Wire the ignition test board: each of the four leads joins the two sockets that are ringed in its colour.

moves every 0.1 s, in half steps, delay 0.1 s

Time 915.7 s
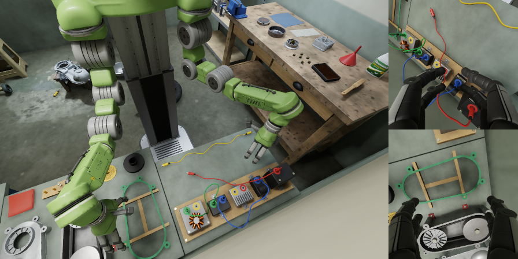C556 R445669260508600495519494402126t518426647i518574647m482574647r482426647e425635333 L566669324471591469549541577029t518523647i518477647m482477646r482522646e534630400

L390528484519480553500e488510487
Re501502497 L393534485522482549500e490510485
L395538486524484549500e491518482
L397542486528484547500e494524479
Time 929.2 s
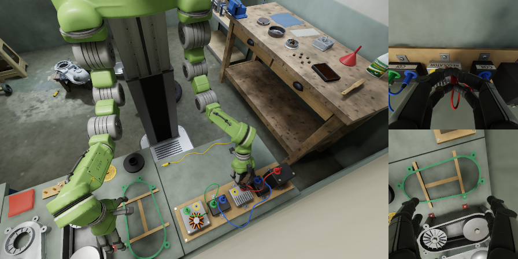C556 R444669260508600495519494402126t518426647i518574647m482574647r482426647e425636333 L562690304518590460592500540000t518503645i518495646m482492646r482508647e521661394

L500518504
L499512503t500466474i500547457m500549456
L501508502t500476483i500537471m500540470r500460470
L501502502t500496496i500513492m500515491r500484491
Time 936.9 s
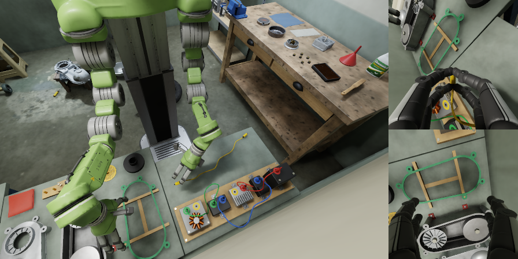C556 R444669260508600495519494402126t518426647i518574647m482574647r482426647e425636333 L493683303457578455530560574000t518503645i518495645m482492646r482508646e508660406

L532478461486530450500
L533480463488530449500
L531484466492532449500
L530488466495534450500
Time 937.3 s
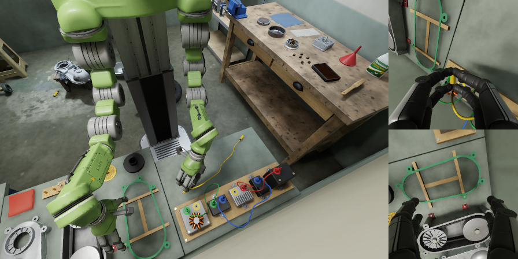C556 R444669260508600495519494402126t518426647i518574647m482574647r482426647e425636333 L500679295478586455567547557000t518503645i518495645m482492646r482508646e508656395

L528492467498534451500
L526496468499534451500
L523498471504530455500
L519500477504526462500
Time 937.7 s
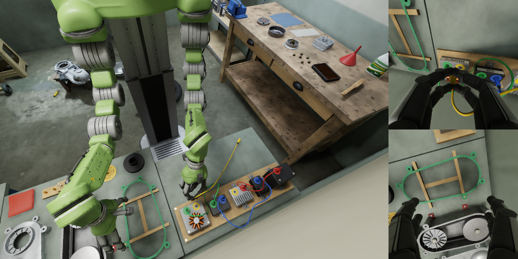C556 R444669260508600495519494402126t518426647i518574647m482574647r482426647e425636333 L507678287499590457592518536000t518503645i518495645m482492646r482508646e506652386

L514500486502520473500
L508500493501512482500
hold
hold
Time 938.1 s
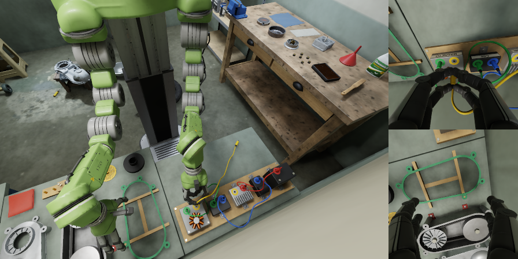C556 R444669260508600495519494402126t518426647i518574647m482574647r482426647e425636333 L510678283510591459597500524000t518503645i518495645m482492646r482508646e504650381

hold
hold
hold
L502506504
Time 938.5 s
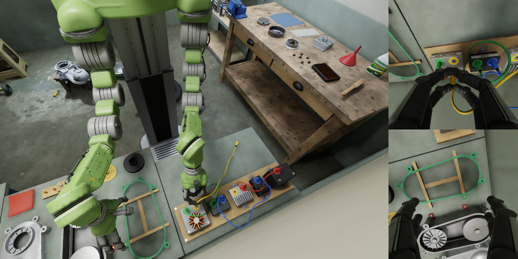C556 R444669260508600495519494402126t518426647i518574647m482574647r482426647e425636333 L510679284510591459597500524000t518503645i518495645m482492646r482508646e503650381

L502516504
L502526504
L502532506
L502532506
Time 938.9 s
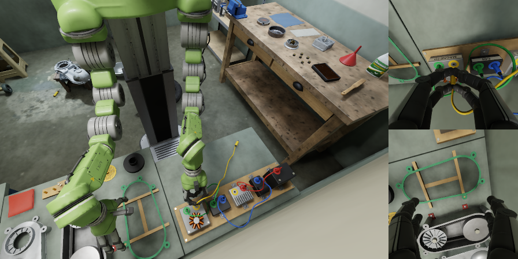C556 R444669260508600495519494402126t518426647i518574647m482574647r482426647e425636333 L510682284510591459597500524000t518503645i518495645m482492646r482508646e504652382

L502528504
L502518504
L502512504
L500512504
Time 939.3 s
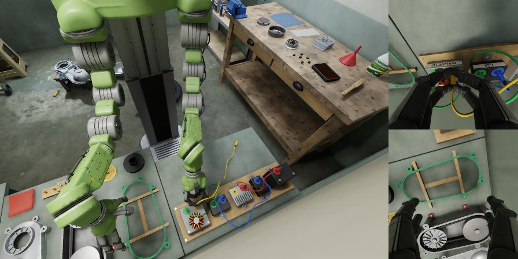C556 R444669260508600495519494402126t518426647i518574647m482574647r482426647e425636333 L510689284510591459597500524000t518503645i518495645m482492646r482508646e504654384

L500514504
L502516504
L502520506
L502524506502502499500
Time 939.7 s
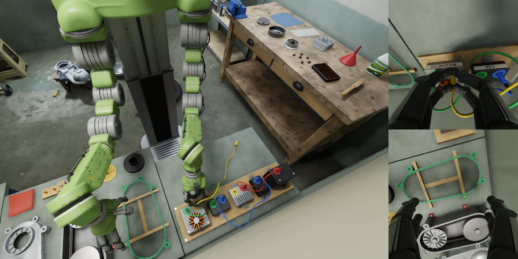C556 R444669260508600495519494402126t518426647i518574647m482574647r482426647e425636333 L510690284510590458597501524000t518503645i518495645m482492646r482508646e504655384

L502528506
L502530506
L502524506
hold
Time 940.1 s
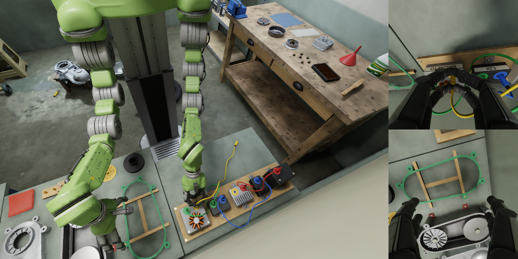C556 R444669260508600495519494402126t518426647i518574647m482574647r482426647e425636333 L510691284510590457597500524000t518503645i518495645m482492646r482508646e504656385

hold
L502508504
L501494502
L501492502
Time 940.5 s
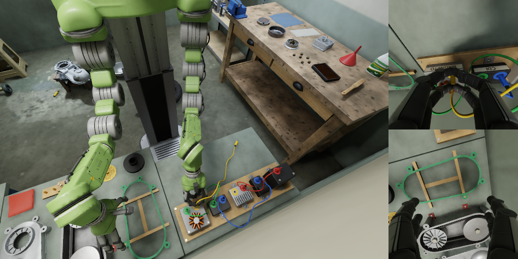C556 R444670260508600495519494402126t518426647i518574647m482574647r482426647e425636333 L510691284510590458597500523000t518503645i518495645m482492646r482508646e504656386

hold
hold
L500500504
L500508504
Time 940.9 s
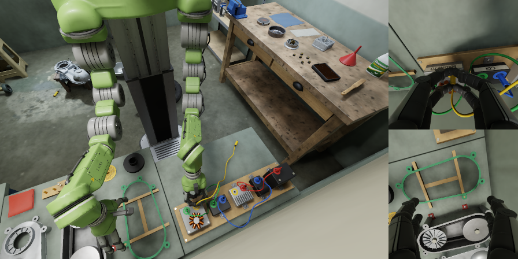C556 R444669260508600495519494402126t518426647i518574647m482574647r482426647e425636333 L510691284510591459597500523000t518503645i518495645m482492646r482508646e504656385

L502514506
L502518506
L502516504
L502510504t500468475i500546459m500549457r500451457
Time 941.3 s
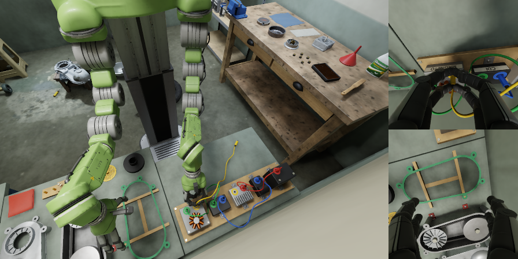C556 R444669260508600495519494402126t518426647i518574647m482574647r482426647e425636333 L510691285510590457597500523000t518503645i518495645m482492646r482508646e504656385

L501506502t500477484i500536473m500540471r500461471
L501502502t500496496i500512492m500515491r500485491
L501500502t500511502i500491501m500494500r500506500
L501498502t500506502i500494502m500497501r500503501
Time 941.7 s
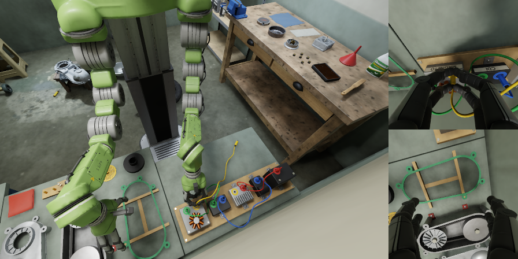C556 R444669260508600495519494402126t518426647i518574647m482574647r482426647e425636333 L510691285510590458597500523000t518506645i518495645m482491646r482508646e504656385

L500490504t500509502i500489502m500491501r500509501
L499482509t500508501i500490501m500490501r500510501
L498472516501500497500m500493500r500507500
L497466520504504494500t500501500i500498500m500499500r500501500
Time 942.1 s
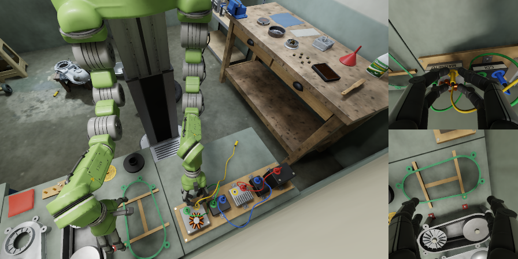C556 R444669260508600495519494402126t518426647i518574647m482574647r482426647e425636333 L510689285510591459597500524017t518517647i518484646m482482647r482518647e503655385

L501464530512508487500t500505500i500495500m500496500r500504500
L507468538520514479500r500504500
L517474547527520472500e490484491
L528482558535524464500i500498500e489488489
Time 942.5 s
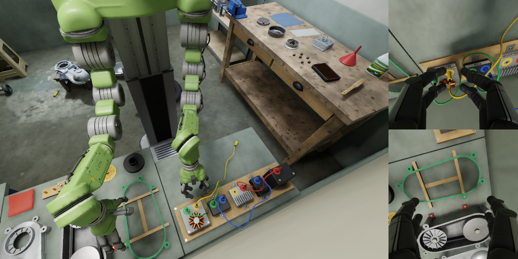C556 R444669260508600495519494402126t518426647i518574647m482574647r482426647e425636333 L511682292518593467598486515027t518522647i518479646m482478647r482522647e502653385

L540486568539524463500
L553492573544524465500
L565498580547526468500
L572502583548526470500
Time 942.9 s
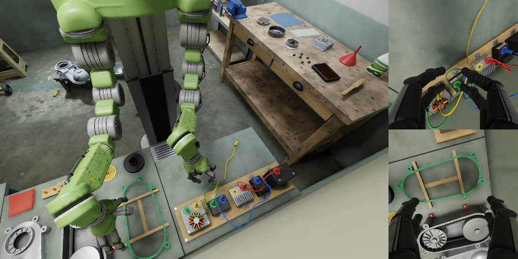C556 R444669260508600495519494402126t518426647i518574647m482574647r482426647e425636333 L520679307538592489591460489029t518523647i518477647m482477647r482523647e501651386

L580506586549524472500
L583510587552522475500
L581516588554520478500
L581520588556520479500
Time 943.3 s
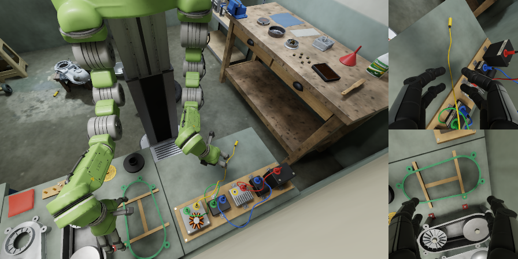C556 R444669260508600495519494402126t518426647i518574647m482574647r482426647e425636333 L538681326556582512578454457029t518523647i518477647m482477647r482523647e503652391

L575522584557518481500
L570526582559516485500
L559530577559514487500
L549534573558512489500
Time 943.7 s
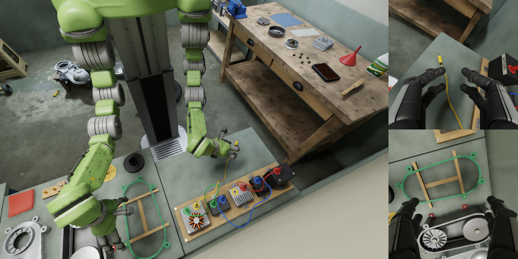C556 R444669260508600495519494402126t518426647i518574647m482574647r482426647e425636333 L552685342566567532567466433029t518523647i518477647m482477647r482523647e506657397

L536532561553508493500
L524528549545506495500
L514520533533504495500
L506512521521502498500
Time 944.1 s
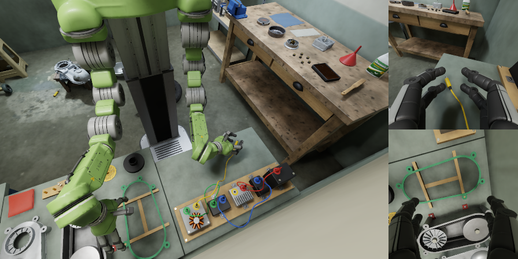C556 R444669260508600495519494402126t518426647i518574647m482574647r482426647e425636333 L561692356573545552560495420029t518523647i518477647m482477647r482523647e507661400

L501506513511502500500
hold
hold
L500498500
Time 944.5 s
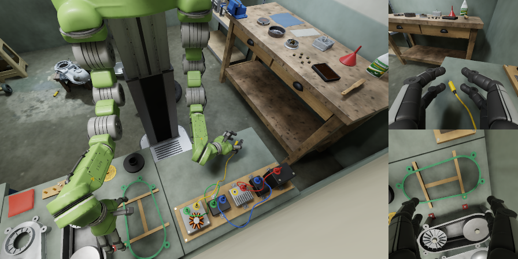C556 R444669260508600495519494402126t518426647i518574647m482574647r482426647e425636333 L561693358574541554559500419029t518523647i518477647m482477647r482523647e507661401

Lt500498500i500502500m500502500r500498500
L503506503t500495498i500506498m500507498r500494498e502496495
L506514504t500499500i500501500m500502500r500499500e503496497
L509524505e504500494
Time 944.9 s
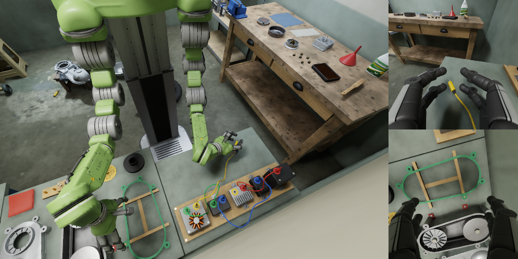C556 R444669260508600495519494402126t518426647i518574647m482574647r482426647e425636333 L562694358574541554559500419023t518520646i518481646m482481646r482519646e507661401

L510532504497498499500e504506494
L508534503m500499500e503506492
L505530502500500500500
L503520503
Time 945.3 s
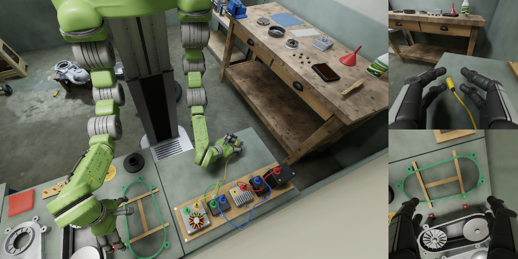C556 R444669260508600495519494402126t518426647i518574647m482574647r482426647e425636333 L564700358573541554560499420026t518521647i518479646m482480647r482521647e508661400

L502512504
L499504503
hold
hold
Lt500497500i500502500m500503500r500497500
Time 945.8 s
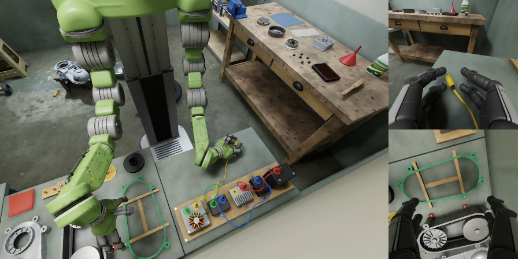C556 R444669260508600495519494402126t518426647i518574647m482574647r482426647e425636333 L564703358574540554560499420026t518521647i518479646m482479647r482521647e508662399

Lt500495500i500505500m500505500r500495500
Lt500495500r500495500
Lt500495500i500505500m500505500r500495500
Lt500495500i500505500m500505500r500495500
Lt500495500i500505500m500505500r500495500
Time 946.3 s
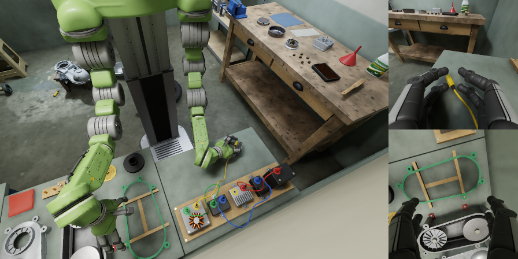C556 R444669260508600495519494402126t518426647i518574647m482574647r482426647e425636333 L564703358574541554560500420016t518515647i518484646m482484647r482516647e508662400

Lt500495500i500505500m500506500r500495500
Lt500495500i500505500m500506500r500495500
Lt500495500i500505500m500501499r500499500
Lt500495500i500505500r500500499
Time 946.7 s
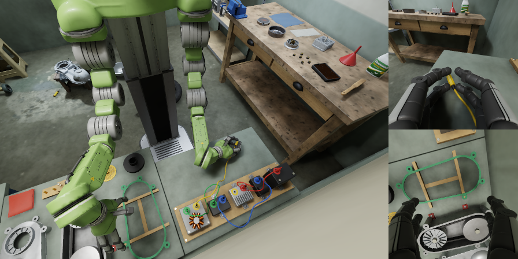C556 R444669260508600495519494402126t518426647i518574647m482574647r482426647e425636333 L564703358574541554560500420003t518509647i518489647m482487648r482512647e508662399

Lt500495500i500505500
Lt500494500i500506500
Li500507499
Lt500497498i500504498r500499499
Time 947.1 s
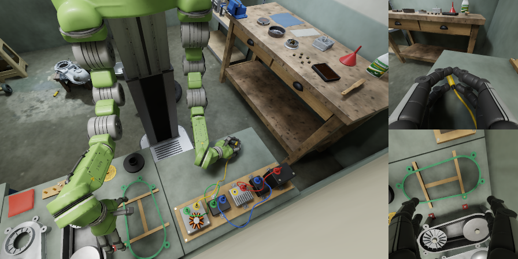C556 R444669260508600495519494402126t518426647i518574647m482574647r482426647e425636333 L564703358574541554560500420000t518505648i518492648m482487647r482512647e508662400

Lt500494497i500508496m500506498r500494498
hold
Li500509496m500506498
Lt500491496i500513494m500509497r500492497
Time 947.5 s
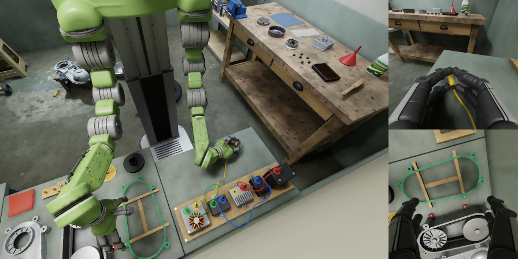C556 R444669260508600495519494402126t518426647i518574647m482574647r482426647e425636333 L564703358574541554560500420000t518504648i518493648m482487646r482511646e508662400

Lt500490495i500514493m500509496r500491496
Lt500489495i500515493m500510496r500490496
Lt500489494i500516492m500511495r500489495
Lt500488494i500518492m500512495r500488495
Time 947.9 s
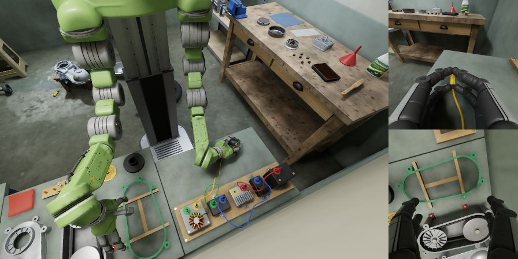C556 R444669260508600495519494402126t518426647i518574647m482574647r482426647e425636333 L564703358574541554560500420000t518504647i518493647m482490646r482509645e508662400

Lt500487493i500519491m500513494r500487494
L501498502498500501500t500486493i500520490m500515493r500486493
L501494497494500500500i500521489m500516493r500484493
L503486492487498499500t500485492i500523488m500517492r500483492
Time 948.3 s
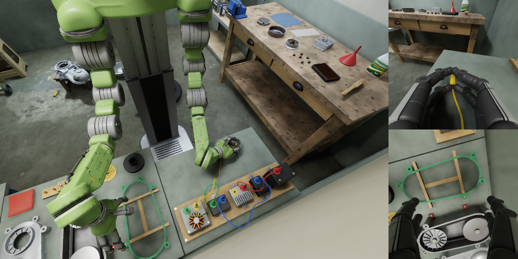C556 R444669260508600495519494402126t518426647i518574647m482574647r482426647e425636333 L564703358573541554560499420000t518503647i518493648m482491645r482509645e508662400

L506476483474496500500t500484491i500524487m500518491r500482491
L507466474464494502500t500483490i500525486m500519490r500481490
L503460464456492503500t500482490i500526485m500520489r500480489
L501456459450490503500t500482490i500527484m500521489r500479489
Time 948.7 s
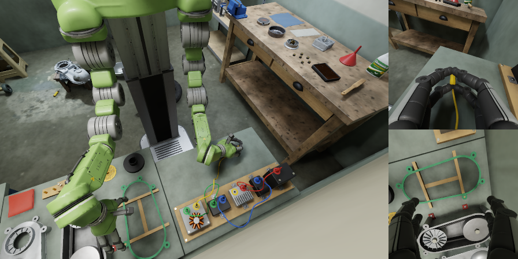C556 R444669260508600495519494402126t518426647i518574647m482574647r482426647e425636333 L565697353571553546562482424000t518503647i518493647m482491645r482508645e508661400

L496456454448488504500t500481489i500529483m500522488r500478488
L491456452448486506500t500480488m500523487r500477487
L488458449449484508500t500479488i500531481m500525486r500476486
L485462446448484510500t500479487i500532480r500475485
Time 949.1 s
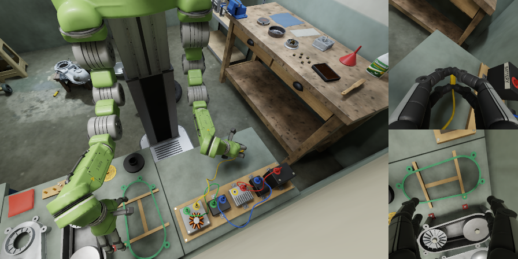C556 R444669260508600495519494402126t518426647i518574647m482574647r482426647e425636333 L564689342565570529570458442000t518503647i518493647m482491645r482508645e509657399

L482466445449482512500t500478487i500533480m500527485r500473485
L480468445452480515500t500477486i500534479m500528484r500472484
L478470446453480517500t500476485i500535477m500529482r500471482
L477474444454478519500i500536476m500530481r500470481
